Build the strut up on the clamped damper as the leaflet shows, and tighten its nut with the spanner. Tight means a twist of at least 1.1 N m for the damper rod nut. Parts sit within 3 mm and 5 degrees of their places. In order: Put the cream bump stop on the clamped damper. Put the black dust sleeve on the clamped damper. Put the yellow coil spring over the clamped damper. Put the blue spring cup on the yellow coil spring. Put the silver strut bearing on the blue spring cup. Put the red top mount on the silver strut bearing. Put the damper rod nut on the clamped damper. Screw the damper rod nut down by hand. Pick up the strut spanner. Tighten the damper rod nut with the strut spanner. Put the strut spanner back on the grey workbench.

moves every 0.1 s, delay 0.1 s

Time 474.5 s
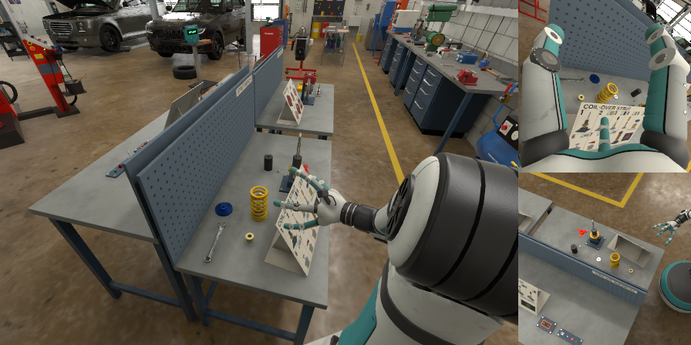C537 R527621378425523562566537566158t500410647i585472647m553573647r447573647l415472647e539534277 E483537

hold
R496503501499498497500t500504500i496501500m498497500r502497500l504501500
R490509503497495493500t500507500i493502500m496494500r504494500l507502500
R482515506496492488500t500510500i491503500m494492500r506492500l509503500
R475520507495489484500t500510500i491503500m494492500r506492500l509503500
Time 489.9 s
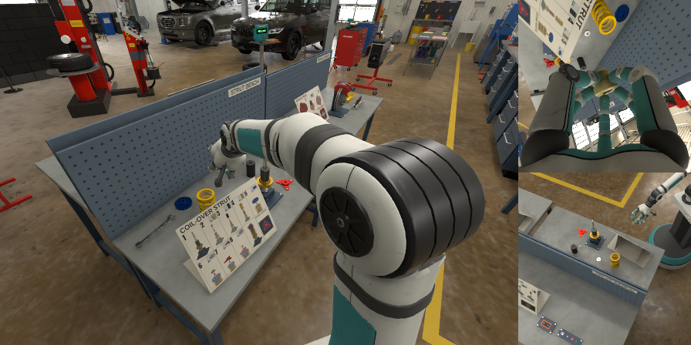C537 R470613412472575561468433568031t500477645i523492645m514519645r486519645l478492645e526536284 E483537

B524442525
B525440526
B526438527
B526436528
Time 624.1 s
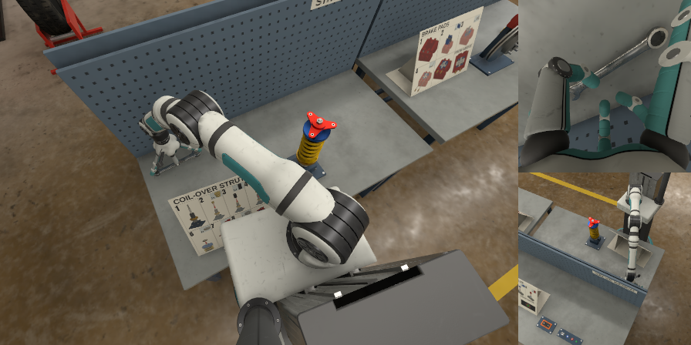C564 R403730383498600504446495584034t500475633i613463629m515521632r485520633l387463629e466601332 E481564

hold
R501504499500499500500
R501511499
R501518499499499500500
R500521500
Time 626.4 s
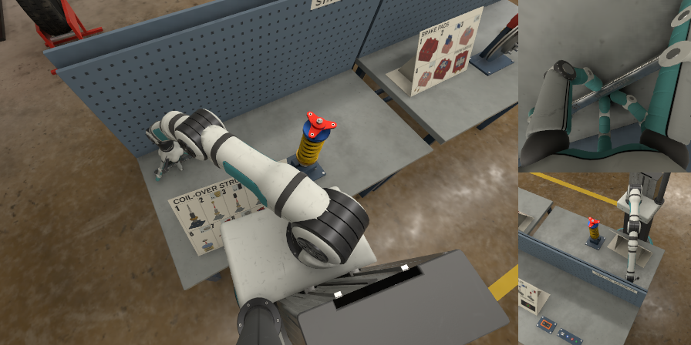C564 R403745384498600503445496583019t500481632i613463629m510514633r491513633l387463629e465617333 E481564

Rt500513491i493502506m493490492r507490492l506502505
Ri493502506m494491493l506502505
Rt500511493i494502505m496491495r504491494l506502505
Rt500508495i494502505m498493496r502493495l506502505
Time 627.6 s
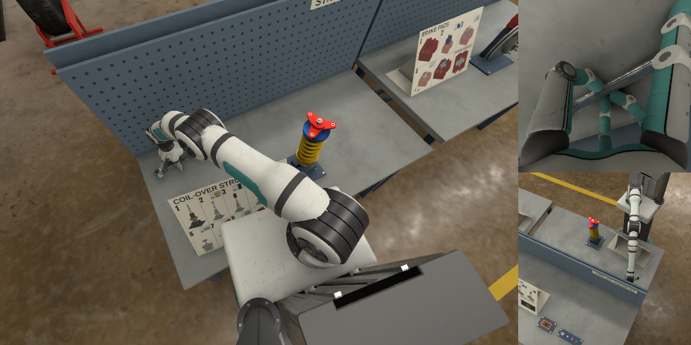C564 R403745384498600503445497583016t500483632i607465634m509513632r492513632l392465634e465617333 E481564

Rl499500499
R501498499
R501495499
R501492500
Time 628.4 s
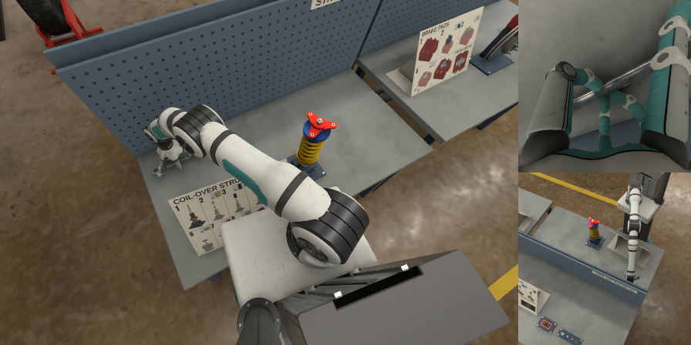C564 R403741384498600503445496583016t500483633i605466636m510513632r491512633l394466635e465612333 E481564

R501496500
hold
hold
R507485499
R514472498
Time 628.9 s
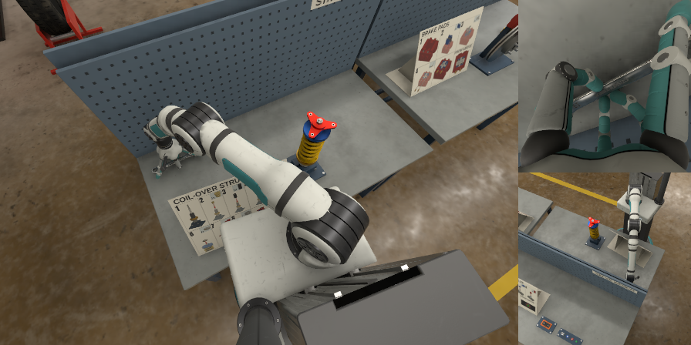C564 R403740384498600503445496583016t500483633i605466636m510513632r491512633l394466635e465611333 E481564

R523465497500501500500
R532466496
R537465496500502499500
R538465496499503499500t500504496i504499497m501498499r499497498
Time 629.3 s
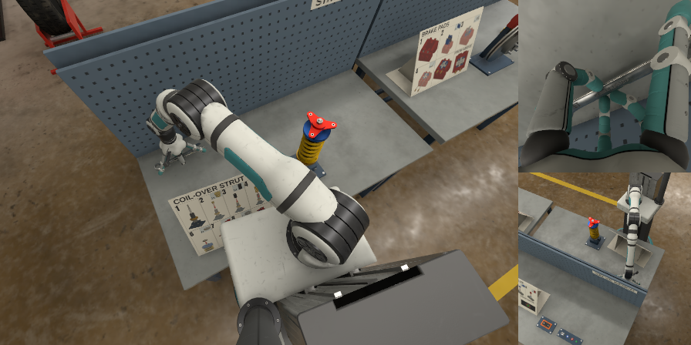C564 R412727383498600503445496584016t500483633i605466636m510513632r491512633l394466635e469592333 E481564

R538465496499503499500
R539466496499503499500
R539466495500503499500
R539466496500503499500
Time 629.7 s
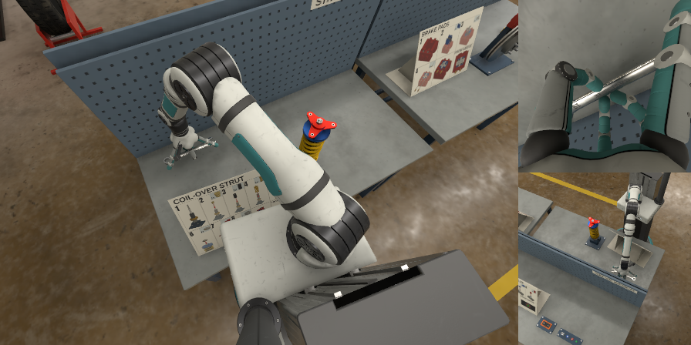C564 R429712381498600503449497586017t500483632i608465634m510513632r491512633l394466635e478573332 E481564

R539466496499504499500
R539467496499504498500
R540467496499504498500
R540467496499504499500
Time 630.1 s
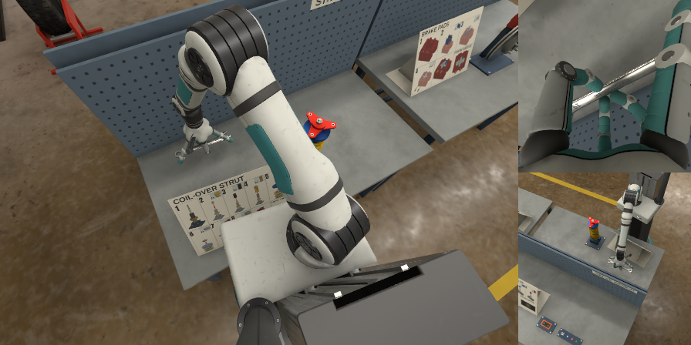C564 R445698379500600503454498589017t500483632i609465633m510513632r491513633l394466635e489557328 E481564

R540467496499505499500
R540467496500506499500
R540467497500506499500
R540468497499506499500
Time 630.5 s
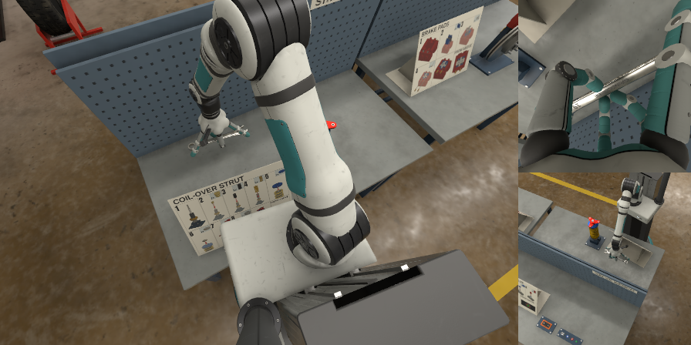C564 R463684378500600502460498592017t500483632i609465633m510513632r491513633l394466635e502544322 E481564

R540469496499507499500
R541470496499507499500
R542470496499507499500
R543471497499508499500
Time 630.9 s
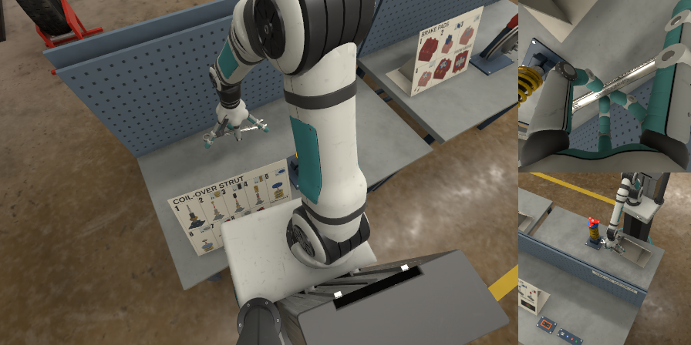C564 R480670376501600501470499595017t500483632i609465633m510513632r491513633l394466635e514535313 E481564

R544474496499510499500
R546477496499510499500
R548482496500511499500
R547488496500511499500
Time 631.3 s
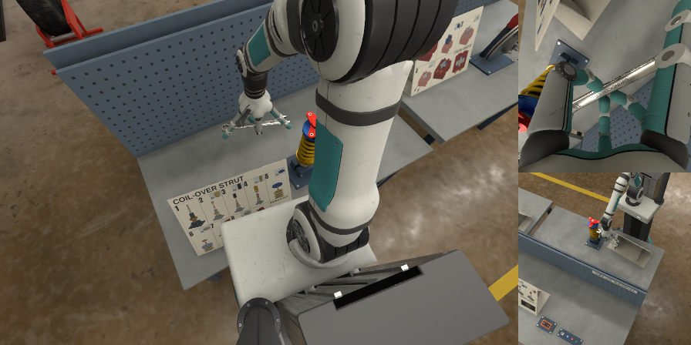C564 R499659375501600500483501599017t500483632i609465633m510513632r491513633l394466635e525529302 E481564

R539494496499510499500
R528499498499507499500
R515501499500504499500
hold
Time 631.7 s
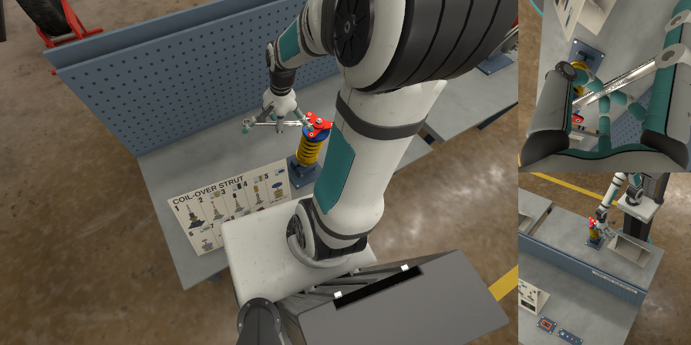C564 R516657373502600499498501600017t500483632i609465633m510513632r491513633l394466635e530528298 E481564

R501499500500500499500
hold
hold
R504500500503500500500
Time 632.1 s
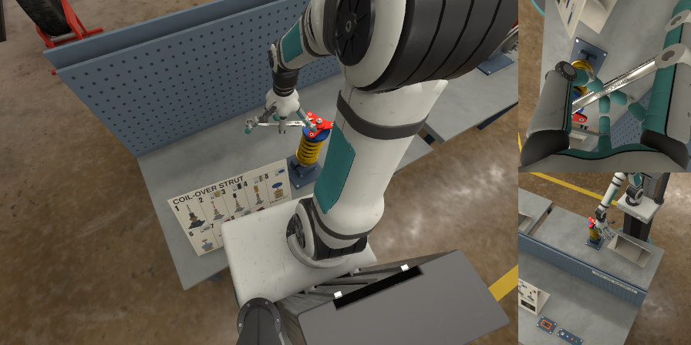C564 R517657373503600499499501600017t500483632i609465633m510513632r491513633l394466635e530528298 E481564

R507501500506500501500
R509500501
R510499502
R509499502
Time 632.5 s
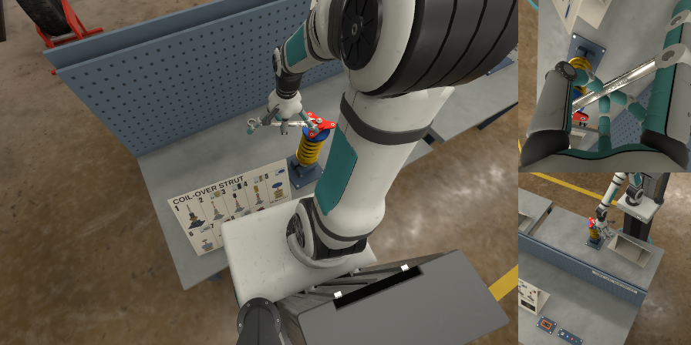C564 R519657374502600504499496600017t500483632i609465633m510513632r491513633l394466635e531527296 E481564

R509499502m500498500r499496498
R509499501
R508499501
R507499501
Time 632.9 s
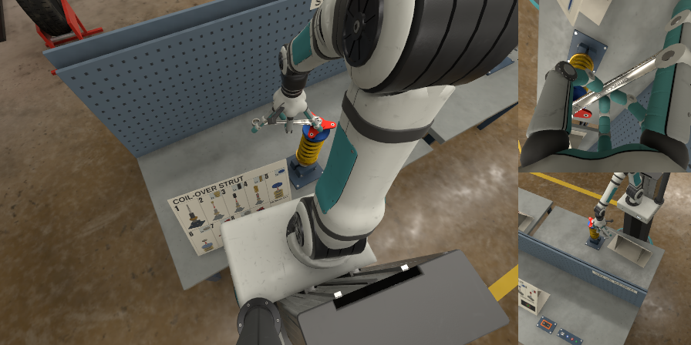C564 R523657375502600504499496600017t500483632i609465633m510513633r491513633l394466635e531527296 E481564

R506499501t500505497m499498498r500495497l498499498
Ri499500500m498497498
Ri499500501r500494497l499499499
Rt500506496i499500501m498496497
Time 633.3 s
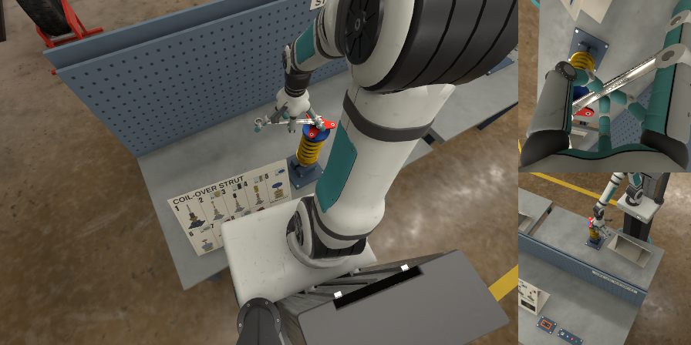C564 R525657375502600504499496600017t500483632i607465635m510513633r491513633l395466636e532527297 E481564

Rr501493496l499500499
Rt500507495m497495497
R502499500500500502500t500506496i499500500m498496497r500494496
R503499501500500503500t500504498i500500499m499498499r499496498
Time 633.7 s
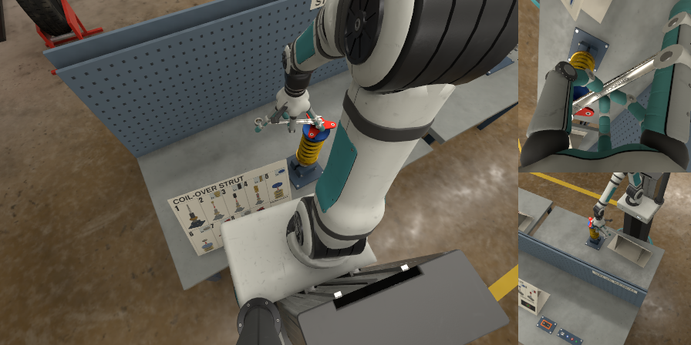C564 R525657376502600504499496600016t500483632i607465635m510513633r491513633l396466637e532527297 E481564

Ri501500499r500495498l496499497
Rt500505497i498501502m498497498
hold
Rt500506496i496501503m498496497r500494497
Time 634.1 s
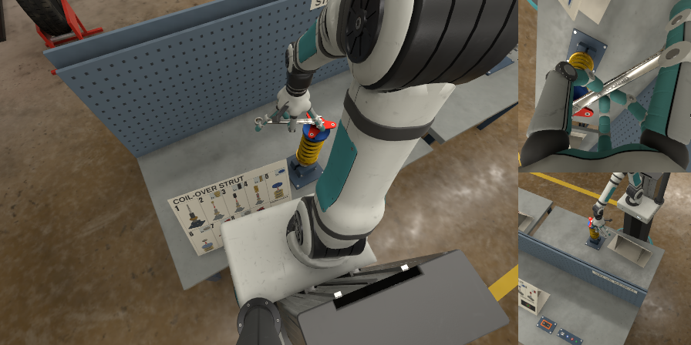C564 R525657376499600504499496600016t500483632i606466635m510513633r491512633l394466636e532527297 E481564

Rt500506495i499500500m497495496r501494496
R501499499
Rt500507495i498501501r501493496l501500501
R501499499500500501500t500508494i497501502m497494495r502493495
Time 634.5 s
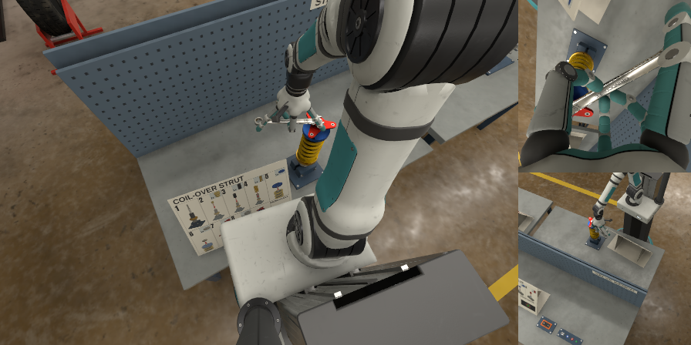C564 R525658376500600504499496600016t500483632i603466637m510513633r491512633l393466635e532527297 E481564

R501499499500500502500i496501503m496494495l502500501
hold
Rt500509493i497501502m496493494r502492494l502500501
Rt500510493i497501502r503491494l505502503
Ri497501502m496492494l506502504
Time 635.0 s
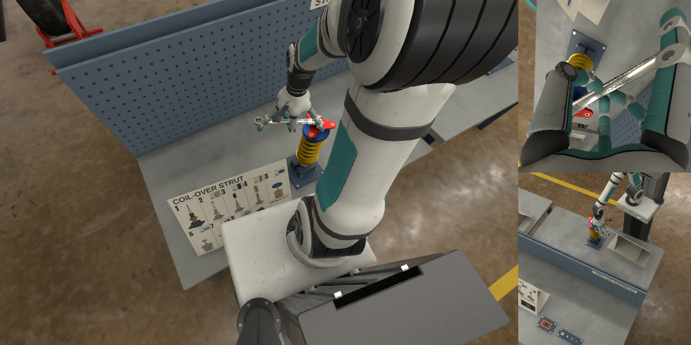C564 R525658376498600504499496600016t500483632i598468640m509513633r491512632l397466637e532527297 E481564

Rt500511492i497501502m495492493l506502504
Ri497501501m495491493r503490493l506502504
hold
R501500499t500512491i498501501m495490492r504489493l505502503
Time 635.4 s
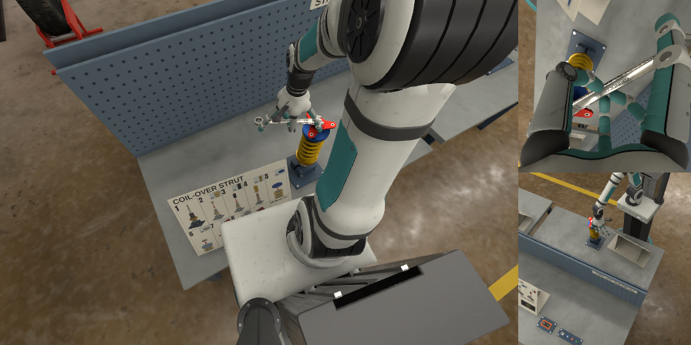C564 R525658376498600504499496600016t500484632i595469642m509513633r491512633l403468641e532527297 E481564

Rt500512490i498501501m494490491r504489492
hold
Rt500512491i498501501m495490492r504489492l503501502
Rt500509493i500500501m496492494r502491494l502501501
R501499499500502500500t500507495i502499499m498494496r501493496l499500499
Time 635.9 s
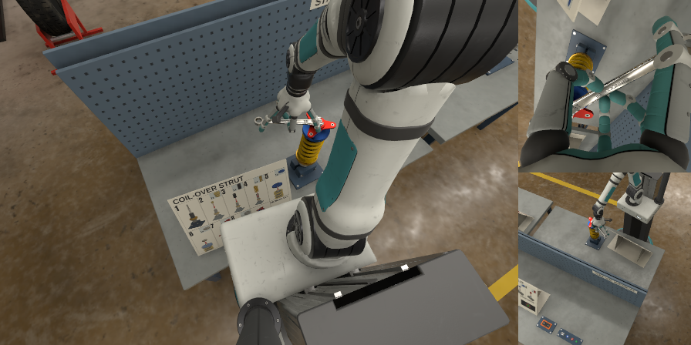C564 R525658376498600504499496600015t500484632i593470643m509513633r491512633l406469643e532527297 E481564

R500499500500504499500t500504497i505498497m500497498r499495498l496499497
R500499501500507499500i508497495r499496498l492498495
R501499504500509500500i509497495l492498495
R501499507500510500500i507498496m499497498r499495498l493498496
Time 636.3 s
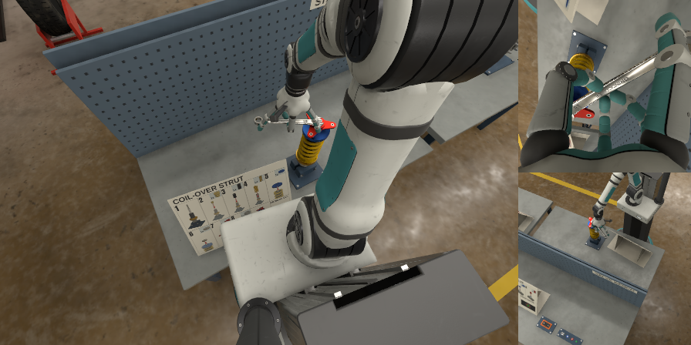C564 R524658376500600504506496600016t500483632i599468640m510512633r491513633l402468640e532528298 E481564

R501499508500511500500
R502500508501511500500t500505497i504499497l497499498
R502500508501510500500
R502499508500509500500
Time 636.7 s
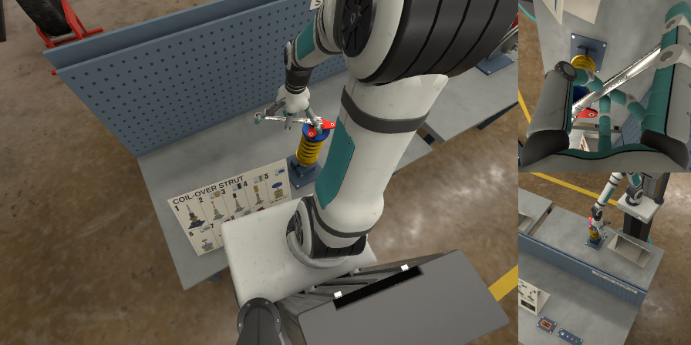C564 R525658379500600504520496598016t500482632i604466637m510512633r492512633l396466637e532528301 E481564

R502498508500507500500i502499498
R502499506501505500500
R501499504
hold
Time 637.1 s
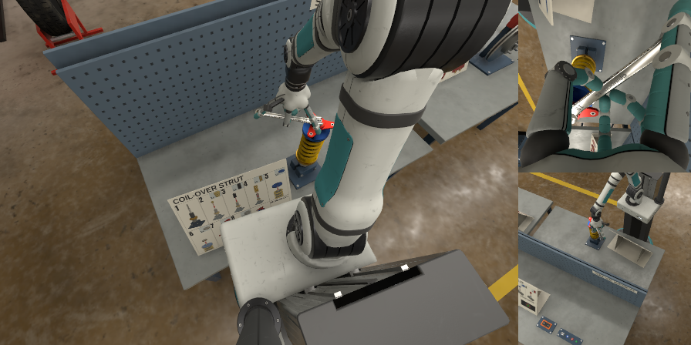C564 R525658381501600504530496595016t500482633i606464635m510511633r492512633l395466636e531529302 E481564

hold
R500498501500497501500
R500498498500493501500m499499499l499500499
R500498497500492500500
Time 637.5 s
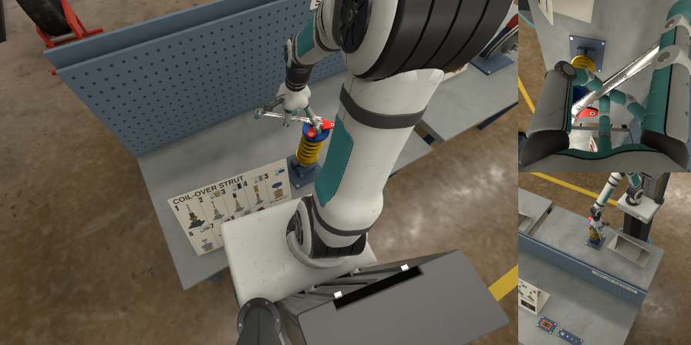C564 R525658381500600504527496596016t500482633i606465636m509512633r491512633l395466636e532529302 E481564

R499497496500493500500
R498497496500495500500
R497496497
R494496498t500506496m500496499r501494496l501500501
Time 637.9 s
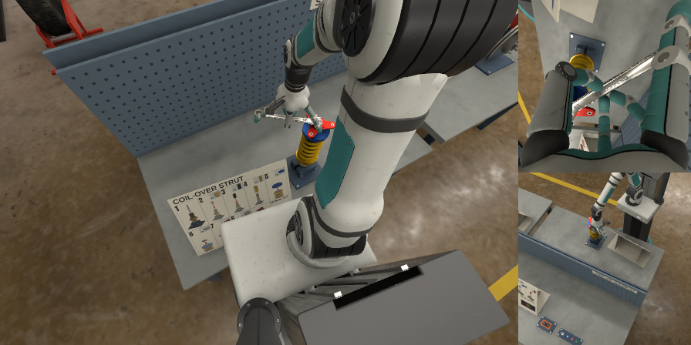C564 R524657380500600504518496598016t500483633i605465636m509513633r490512634l394466635e532528300 E481564

R491497498t500507495i502500498m500496498r501494495l502500502
R489497498
R487495498t500508494i502500499m500495497r502493494l503501502
R480493497500498500500
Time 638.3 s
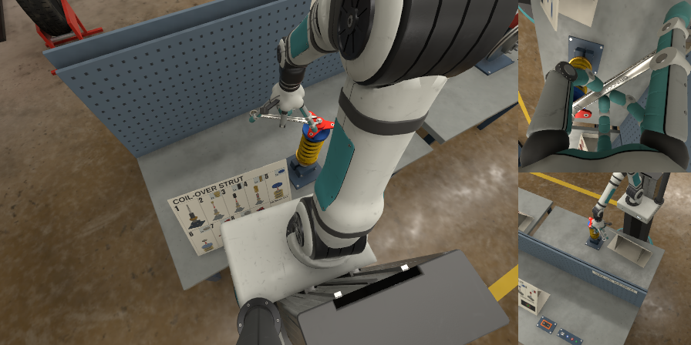C564 R520656379500600504518496598016t500483633i604466637m508513633r490512634l396466636e531528299 E481564

R472493497500495500500t500509494i502499498m500494497r503492494
R463499498500491500500t500509493m499493496l503501502
R458508499500488500500t500510493i498500501r503491493l503501502
R456517501500488501500i496501503m499492496r504491493l504501502
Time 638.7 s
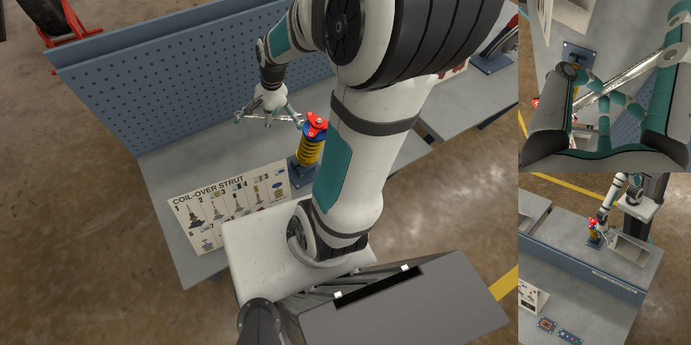C564 R505655379500600504508496600016t500483632i605466636m508513633r490512634l399467638e528528299 E481564

R456522502500488501500t500511492i495502504m499492495r504490492l503501502
R457526502500489501500
R458528502500490501500t500512491i497501502m498491494r505489491l502501502
R459529503500490501500
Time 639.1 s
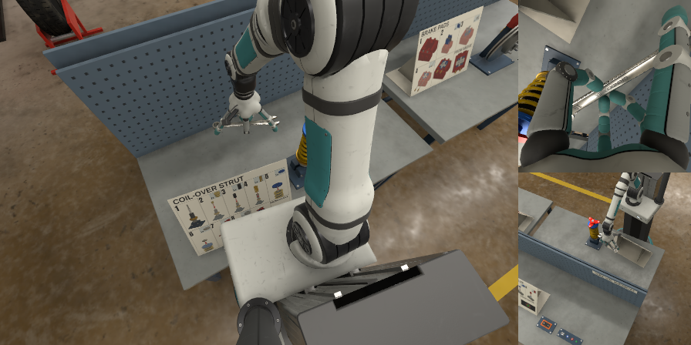C564 R486666379499600503491497600016t500483632i601467639m508513633r490512634l402468641e519532309 E481564

R460529503501491501500t500512490i498501501m498490494l503501502
R461530502501491501500t500513490i497501501m498489494r506488490
R461531502500491500500i497501502m498489493
R461531502500492500500t500514489i495501503m497488493r506488489l502500501
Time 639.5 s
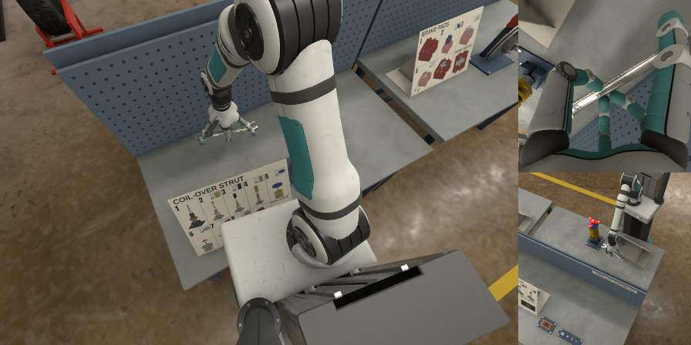C564 R467680380499600503477497597016t500483632i597468641m508513633r490512634l405469642e507540319 E481564

R461531502500493501500i495502503m497488492r506487489
R462531502500493501500
R462532502501493501500t500515488m497487492r507487488l502501501
R462532502501493501500i497501501l502501501
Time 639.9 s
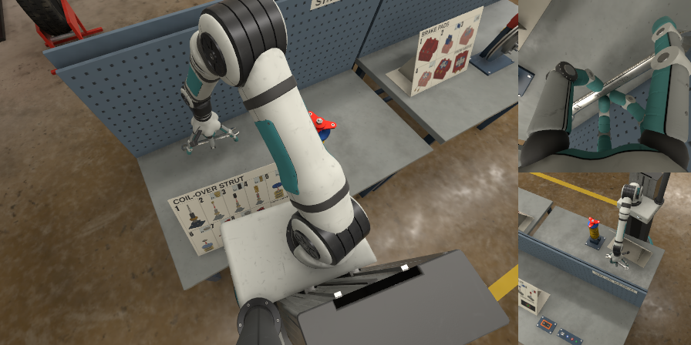C564 R450694382499600503466497594016t500483632i593470644m508513633r490512634l406469643e494552327 E481564

R462532502500493501500
R463533502500494501500l502501501
R463533501501494501500
R463533501501494501500
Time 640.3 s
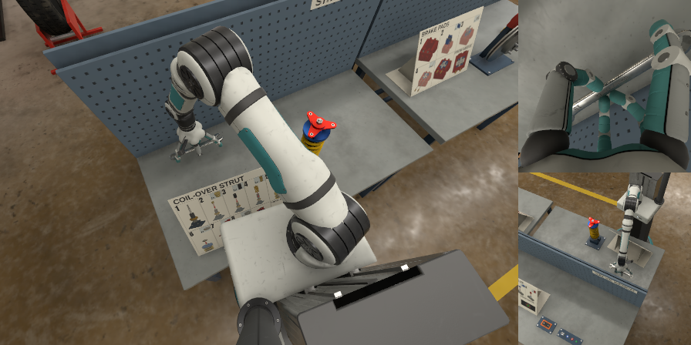C564 R432710382499600503457497590016t500483632i590471645m508513633r491512634l408470644e482568332 E481564

R464534501500494501500i499500500l502501501
R465535501500495501500
R465535501501495500500
R466536501501495500500
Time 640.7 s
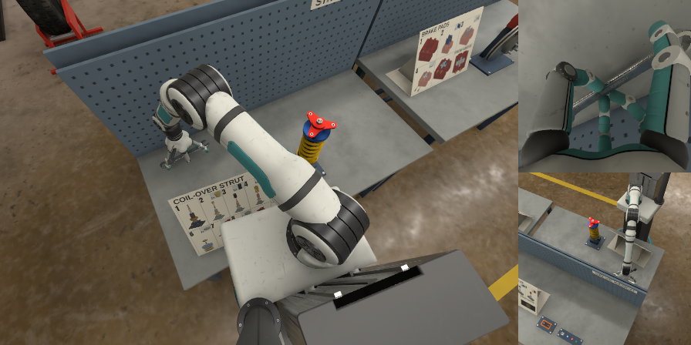C564 R416726383499600503449497586016t500483632i589471645m508513633r491512634l410471645e472587334 E481564

R469535501500496501500
R478531501500497501500
R488525501t500514489m498486491r506486488l501500500
R496517500
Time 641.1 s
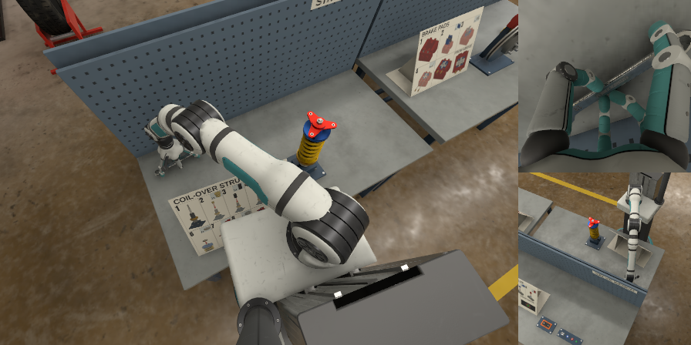C564 R404741383499600502445497583016t500483632i589471645m509513633r491512634l410471645e466610333 E481564

R500509500
R502509499
Rt500514490m493488489r508489489
hold
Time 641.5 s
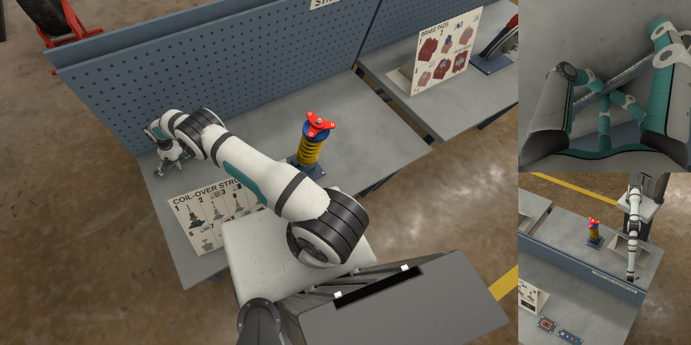C564 R402743384498600502444498583016t500483632i589469644m509513633r491512634l408468643e465616333 E481564

hold
Rt500510493i499502501m495490493r506491492l503502502
Rt500503498i500501500m499496498r502496498l501501501
R503507498t500499500i500501500m501500500r499500500l501500500
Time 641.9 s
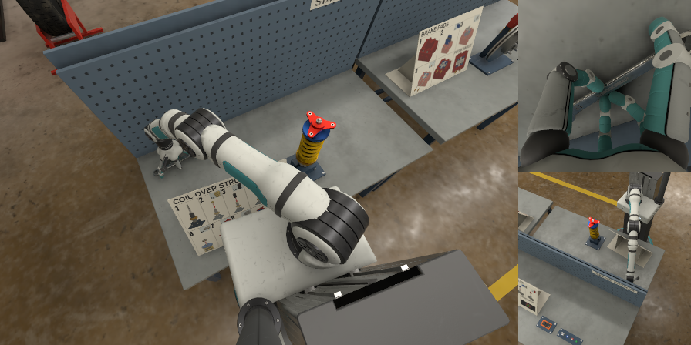C564 R402743384498600501444498583015t500484632i589468644m507514633r492513634l407468643e465616333 E481564

Ri500501500l500501500
R504506498t500498500m502501500r498501499
R504504498i500501501l501501501
R504498498t500496500i501500500m503503500r497503500l499500500
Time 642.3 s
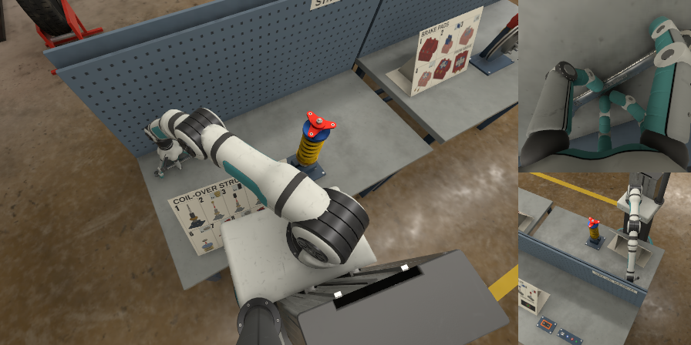C564 R402743384498600502444498583018t500482632i590468643m508514633r491514633l407468642e465616333 E481564

R503492498502500501500t500494500i510498495m505505500r496506500l492498496
R504484497503500503500t500496500i518496489r497505499l489498494
R506476496505500505500i515497491m503502499r498503499l485497490
R508472495507500509500i509498494m501500500l488497491
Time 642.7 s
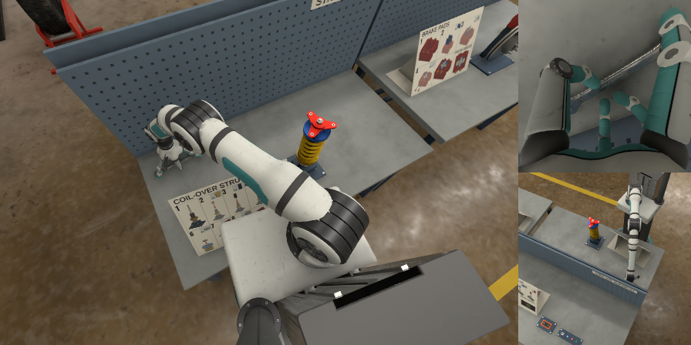C564 R404737383494600506445492583030t500477632i605466635m513519633r487519633l396466637e466604332 E481564

R510470492509500512500i506498495l492498493
R512469491510500512500i506498496l496499496
R512469491509500512500l497499498
R512470492509500513500i503499498
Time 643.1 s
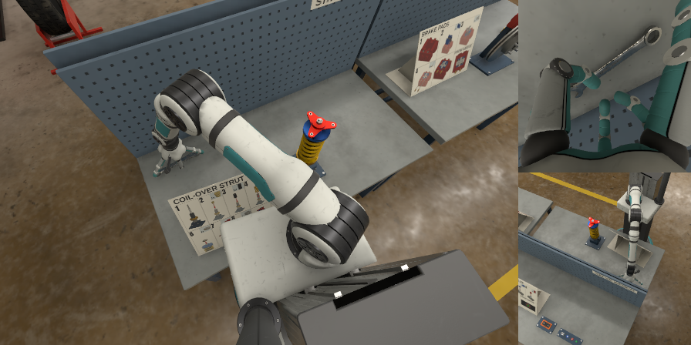C564 R407724380476595520448470580030t500477632i612464630m513519633r487519632l388464630e470582329 E481564

R511471492510500512500
R509476493508500510500
R506483495506500507500
R504491498
